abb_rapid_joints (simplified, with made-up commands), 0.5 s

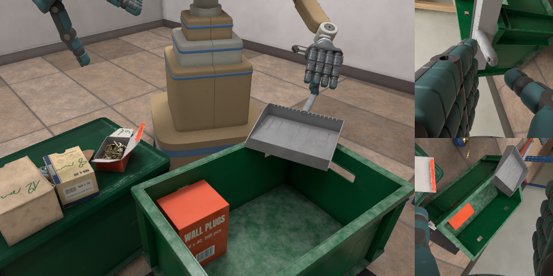R joints 24 62 90 104 -95 -70, 506 -354 728, 1 67 -74, 8 74 67, 156, tips 0 -96 180, 43 93 184, 14 93 184, -14 93 184, -43 93 184. L joints -24 29 99 119 -31 -94, 394 315 486, 80 -47 -36, -38 6 -92, 37, tips 0 43 180, 43 -20 197, 14 -20 197, -14 -20 197, -43 -20 197. Torso joints 269. Camera 1310 -290 931, -81 19 -55, 22 98 0
T_ROB_R: MoveAbsJ [24.4,62.0,89.7,104.3,-95.3,-70.3], v10, fine, tool0;
T_ROB_R: g_MoveTo 156.4;
T_ROB_R: Set_thumb [0.0,-96.2,180.3];
T_ROB_R: Set_index [42.7,93.0,183.6];
T_ROB_R: Set_middle [14.2,93.0,183.6];
T_ROB_R: Set_ring [-14.2,93.0,183.6];
T_ROB_R: Set_little [-42.7,93.0,183.6];
T_ROB_L: MoveAbsJ [-24.5,29.4,98.9,119.1,-31.1,-94.1], v10, fine, tool0;
T_ROB_L: g_MoveTo 37.0;
T_ROB_L: Set_thumb [0.0,43.3,180.4];
T_ROB_L: Set_index [42.7,-19.5,196.5];
T_ROB_L: Set_middle [14.2,-19.5,196.5];
T_ROB_L: Set_ring [-14.2,-19.5,196.5];
T_ROB_L: Set_little [-42.7,-19.5,196.5];
Set_torso [268.5];

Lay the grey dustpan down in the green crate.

T_ROB_R: Set_thumb [0.0,-97.0,179.8];
T_ROB_R: Set_index [42.7,92.8,183.7];
T_ROB_R: Set_middle [14.2,92.8,183.7];
T_ROB_R: Set_ring [-14.2,92.8,183.7];
T_ROB_R: Set_little [-42.7,92.8,183.7];
T_ROB_L: MoveAbsJ [-27.0,26.2,114.6,62.5,-25.6,-29.9], v500, fine, tool0;
T_ROB_L: g_MoveTo 36.9;
T_ROB_L: Set_thumb [0.0,43.1,180.5];
T_ROB_L: Set_index [42.7,-20.2,196.5];
T_ROB_L: Set_middle [14.2,-20.2,196.5];
T_ROB_L: Set_ring [-15.2,-19.6,196.5];
T_ROB_L: Set_little [-42.7,-18.5,196.5];
